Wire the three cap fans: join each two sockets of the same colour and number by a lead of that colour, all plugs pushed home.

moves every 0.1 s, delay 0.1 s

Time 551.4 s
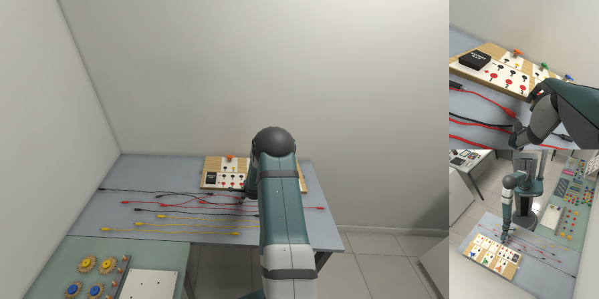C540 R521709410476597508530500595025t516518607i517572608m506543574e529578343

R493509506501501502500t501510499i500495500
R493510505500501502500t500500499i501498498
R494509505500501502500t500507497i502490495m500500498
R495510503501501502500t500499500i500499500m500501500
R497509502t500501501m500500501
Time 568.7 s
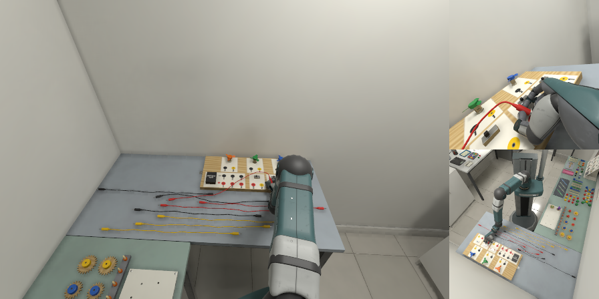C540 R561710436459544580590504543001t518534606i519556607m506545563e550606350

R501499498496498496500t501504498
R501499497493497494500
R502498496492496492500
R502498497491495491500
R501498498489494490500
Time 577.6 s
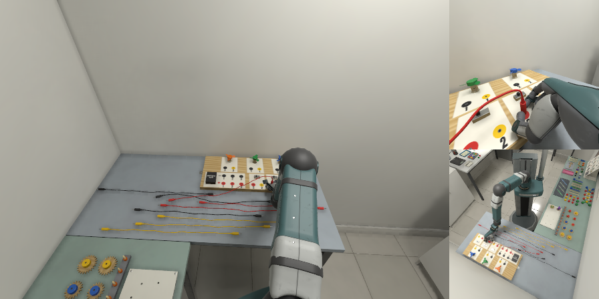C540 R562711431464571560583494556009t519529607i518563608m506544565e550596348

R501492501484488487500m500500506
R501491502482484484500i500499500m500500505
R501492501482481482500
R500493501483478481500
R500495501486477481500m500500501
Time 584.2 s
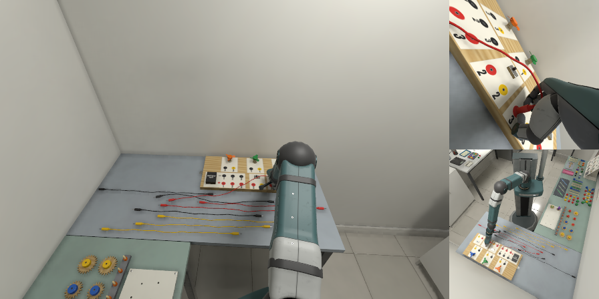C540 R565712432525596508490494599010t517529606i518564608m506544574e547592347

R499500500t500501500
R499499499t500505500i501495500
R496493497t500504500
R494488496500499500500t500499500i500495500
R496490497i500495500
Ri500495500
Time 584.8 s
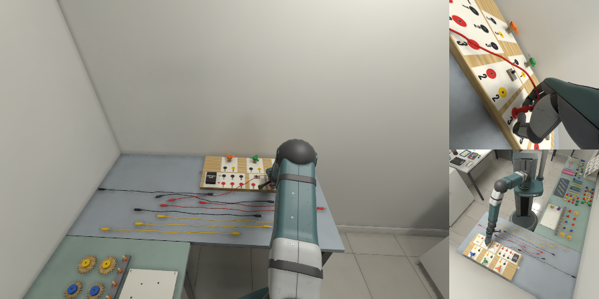C540 R563708431525596509489494599006t517530607i518559608m506544574e546588346

Ri501495500
R500500500t500501499i500499499
Rt501506498i501496497m500500499
Rt501510496i501493495m500500497
Rt501511496i502490494
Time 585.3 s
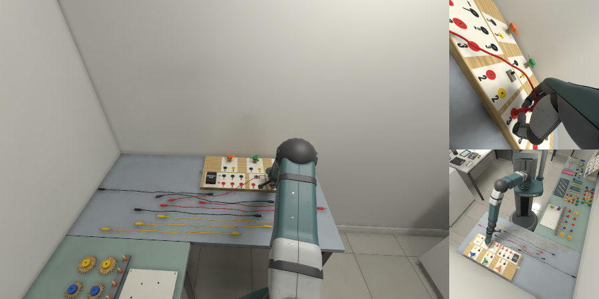C540 R563708431525596508489494599002t518533605i519555607m506544573e546588346

Rt501510496i502490495m500500497
R500500500m500500497
R502500501i502489494m500500497
R503501502t501510495i502488494m500500497
Rm500500497
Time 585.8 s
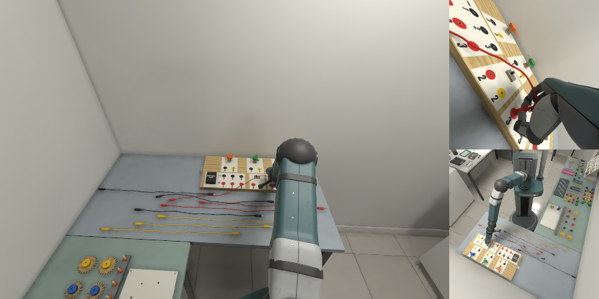C540 R564708431525596509490494599001t518534606i521556608m506544568e546588346

hold
Rt501511495m500500497
hold
Rt502514493i503485491m500500497
Rt503522487i505478484m500501498
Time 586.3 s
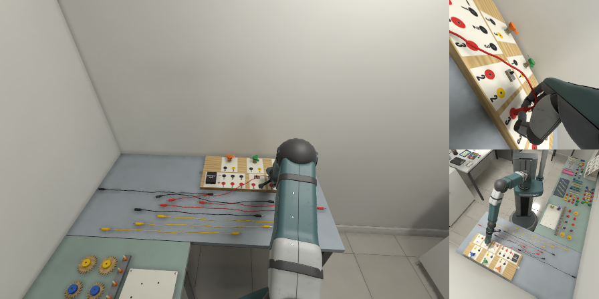C540 R564708431525596508490494599001t517534606i519555609m506544565e546588346

R501503500t504527481i506474478
R501504500m500501499
R501506500
R501508500m500500499
R501511500
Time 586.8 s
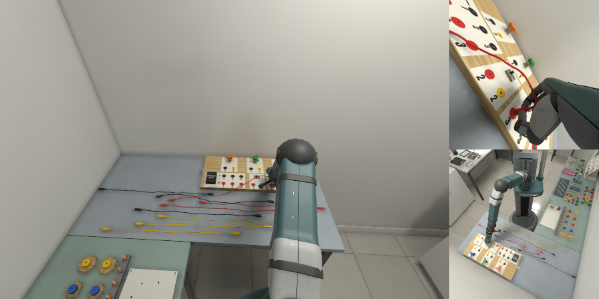C540 R564708432525596509490494599001t517535606i519555609m506545564e547588347

R501514500
R501516500
R501516500
R500513500500500500500
hold
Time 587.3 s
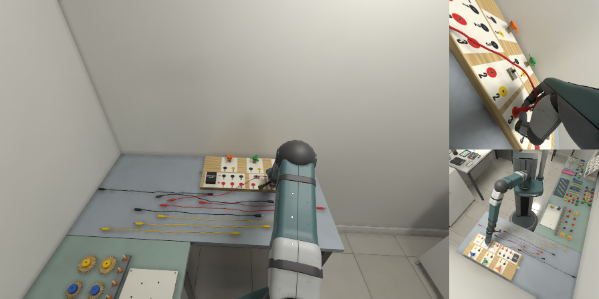C540 R564710432525596509490493599000t516535606i519555608m506545563e547590348

hold
R501506501
R501500501
R501498501
Rt506528480i507473478
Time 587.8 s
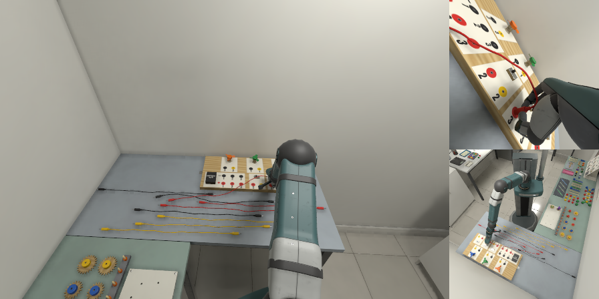C540 R564710431525596508490494599000t516535607i519555609m506545563e546589346

hold
hold
R500502501t505525482i506477480m500500501
R500504500t502510494i502494493m500498503
Rt500489503i498517501m500500506
R500503501t497479503i496525502m500499507
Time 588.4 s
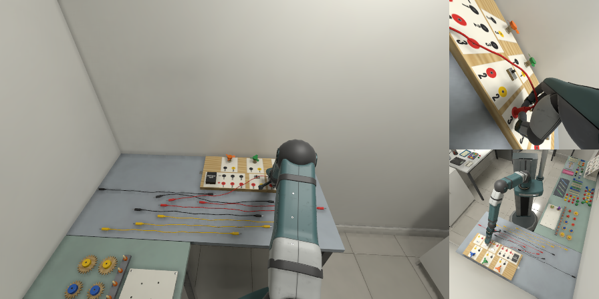C540 R564710431525596509490494599001t516534607i519557608m506543566e546590347

R500501501t498477502i495528502m500500508
R500497500t499485500i498515500m500500509
R498488499t501495500i500504500m500501509
R494477498500500501500t501500500
R488465497499503505500
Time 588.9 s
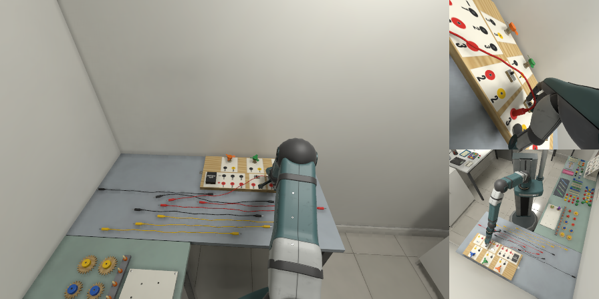C540 R563705431525596509490493599035t515512610i515581610m506544578e546586345

R481457495498508510500i500499500m500500498
R468457494497512515500m500500496
R455462493497514518500
R441476490498510516500
R432490488500505513500
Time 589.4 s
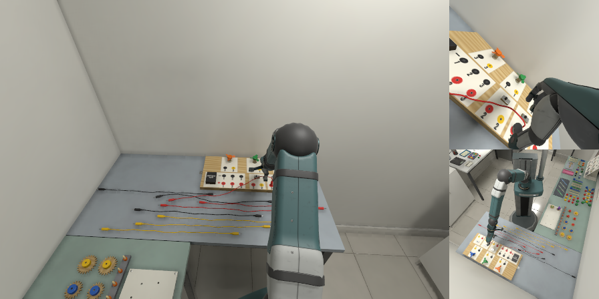C540 R543686427501600503509497600034t516513609i515581610m506544574e537570337

R426499487501501511500
R425502488501499510500
R425503487501498509500
R425503487500498509500
R424502488500498510500
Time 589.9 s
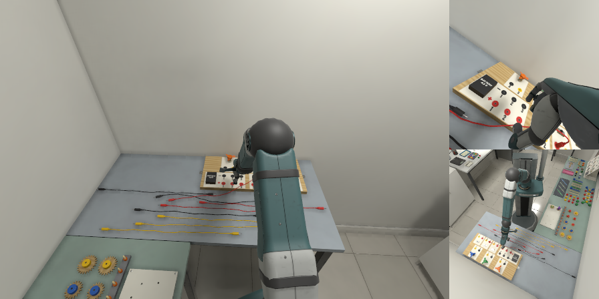C540 R505687420483599504509497600034t516513609i515581610m506544574e522567335

R425504487500498510500
R427507487499497509500
R429510488499496508500
R434516489499495506500
R439523489499494504500
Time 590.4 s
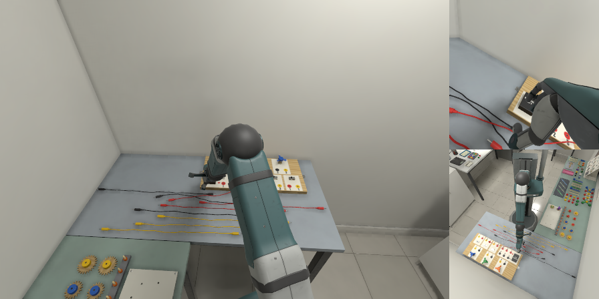C540 R469691414469595501503500600034t516513609i515580610m506544574e506572335

R444528491500493503500
R450530492500493502500
R461527493500494501500
R472521495500495500500
R485511497
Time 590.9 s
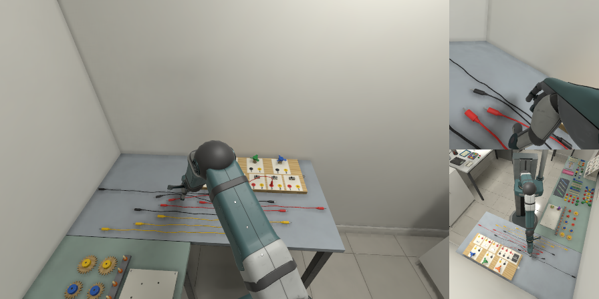C540 R446705410467595497492500600034t516513609i515580610m506544574e493585337

hold
R499500499
hold
R499501500t501505497i501494497
R496502500500499500500t502513497i502488497
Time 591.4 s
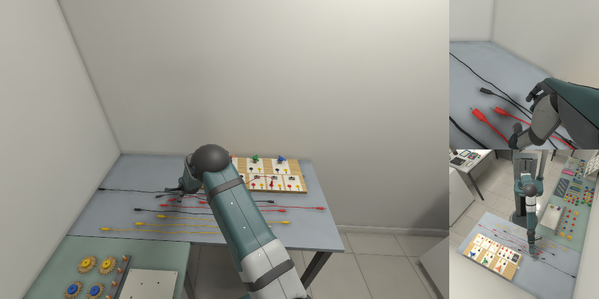C540 R444706410467594497491500600033t516514609i516579610m506544574e492586337

R492505500501497499500
R487508500501495498500t501511499i501492499
R484511500500494497500t500507500i500495500
R483513500500494497500t500502500i499500500
R484513500501495497500t500500498i501493497m500500499
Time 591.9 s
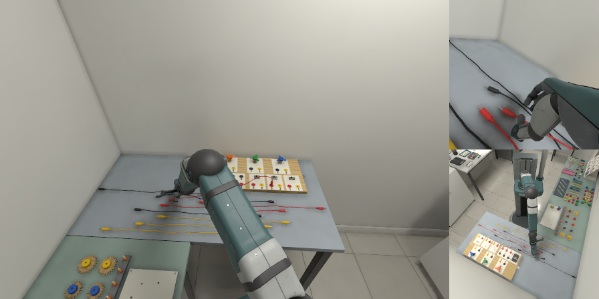C540 R438710410471596495483500599012t517529607i517567608m506544574e489592338

R488514499501496498500t500498500i500497500m500499500
R494513499t500501500i500499500
R498513500t501511496i502491496m500500498
R499512500500500500500t500502500i500500501m500501500
R500511500t501506498i501493498m500500499
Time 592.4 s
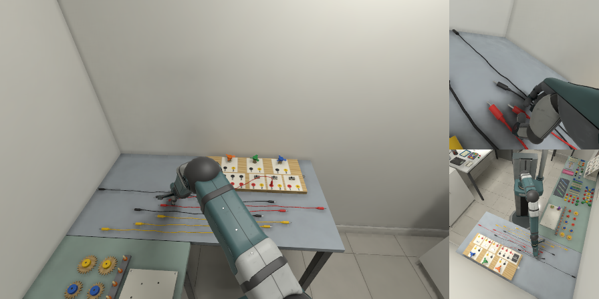C540 R434717410473596494479500598002t518534604i519559605m506544573e487599339

R500508500t500495502i499505503m500500502
R500504500m500500501
Rt499495502
R501502500i499503501
Rt499497502
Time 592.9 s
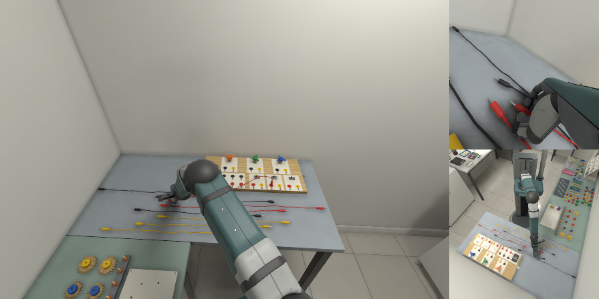C540 R434719410473596495479500598008t518530606i518563607m506544574e486600339

Rt499502502i500496501
Rt499503501
Rt500504500i501495500
Ri501495500
R500503499t500503500i501495500
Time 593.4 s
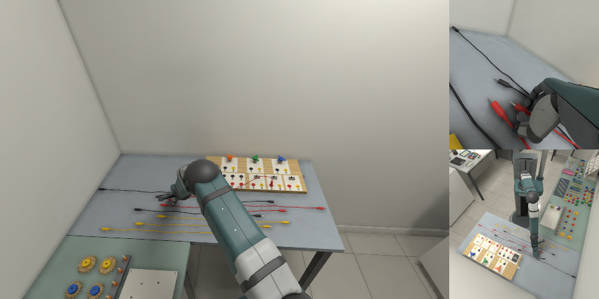C540 R434719410473596495479500598003t518533606i519559608m506544574e486600339

Ri500495500
Rt500502499i500497498m500500499
Rt500507497i501492496m500500497
Rt501511495i502489494
Rm500500497
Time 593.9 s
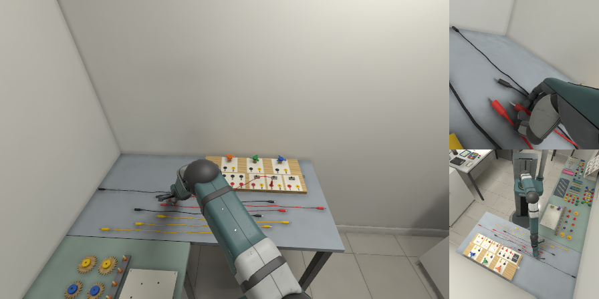C540 R434719410473596495479500598000t518535606i519556607m507544572e486600339

Rm500500497
Rm500500497
Rm500500497
R500502500
R500493500m500500497
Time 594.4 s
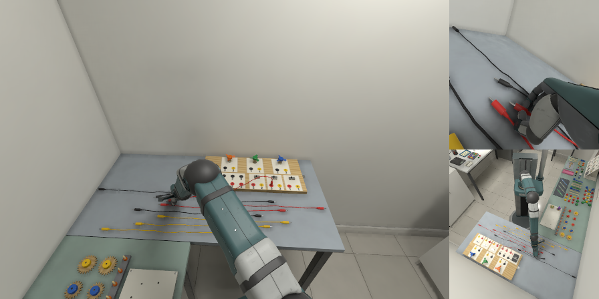C540 R434719410473596495479500598000t518535606i519555607m507544568e486600339

R501482500
R511469499502498498500t501508496i502492496m500500497
R525463497505496496500t500505498i501495498m500500497
R540462497508494493500
R551465496510493491500t500506497i500493496m500501498
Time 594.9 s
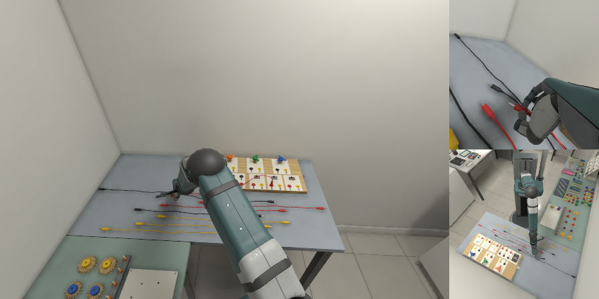C540 R444704409479598500474494596000t518535606i519556608m507544563e492585336

R557468495511492489500t501508496i501492495
R560470494511492488500t501509496i502491495
R563475495511493486500t501510495i502490494
R566481495511493485500t501511494
R569488495511494484500i502490494
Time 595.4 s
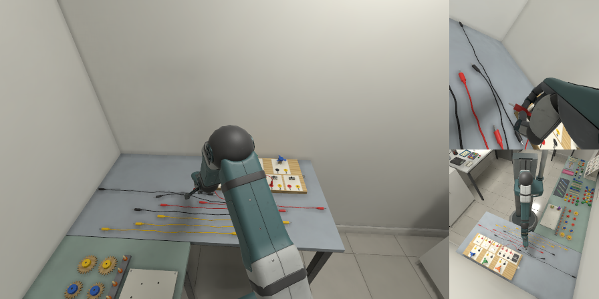C540 R476690407499598519459482590000t517535606i519555608m507545562e507567332

R570493495511494483500
R571497495510495481500
R572499495510496481500
R573500495509497480500
R572500495509497479500
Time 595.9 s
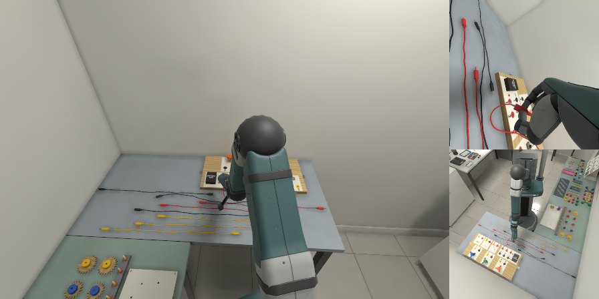C540 R512688405527589538446482582000t517535606i519555608m507545562e521563331

R572500496508498478500
R572501496506499478500
R569501501505499477500
R561502507505497477500
R529503523504495483500
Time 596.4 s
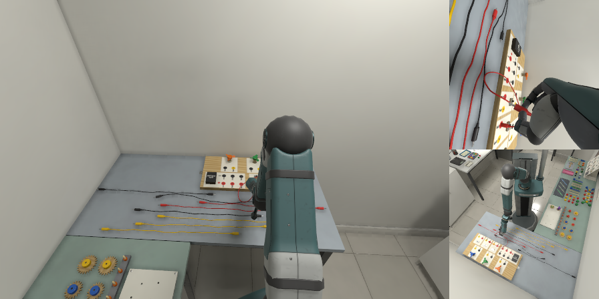C540 R547687405556567549438496578000t517535606i519555608m507545562e536566334

R493505538502493491500
R469505545500491497500
R461505545500492499500
R459505544500492500500
R460507542500493501500
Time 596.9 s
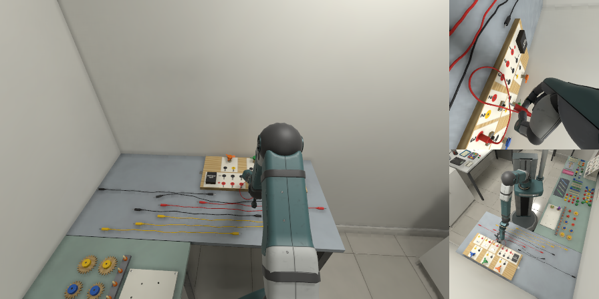C540 R536690427555561558427500569000t517535606i519555608m507545562e530575341

R467514532500495501500
R478523520500497501500
R488527509500498500500
R494524503t502510495
R497515500t501506497i501493496
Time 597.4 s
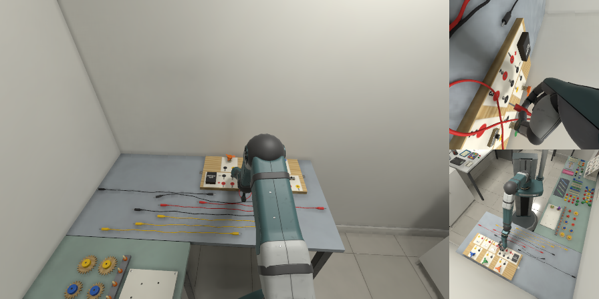C540 R527700437551561560424500565000t517535606i519555608m507545562e526587347

Rt501505498i501495498
R499501500
hold
Ri501495497
hold
